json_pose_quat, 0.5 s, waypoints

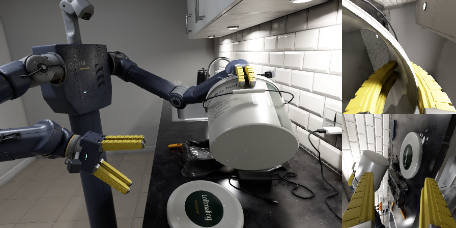R 561 -346 126, 84 39 -38, -34 -16 -93, 110. L 804 -114 300, 26 -96 -9, 2 -9 100, 2. Camera 877 -761 409, -43 86 -27, 90 43 -6
{"right": {"position": [0.561, -0.346, 0.126], "rotation": [0.471, -0.699, 0.447, -0.299], "gripper": 0.110}, "left": {"position": [0.804, -0.114, 0.300], "rotation": [0.668, 0.732, 0.095, 0.092], "gripper": 0.002}}

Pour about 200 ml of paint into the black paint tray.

{"right": {"position": [0.561, -0.346, 0.127]}, "left": {"position": [0.798, -0.101, 0.292], "rotation": [0.712, 0.692, 0.075, 0.096], "gripper": 0.000}}
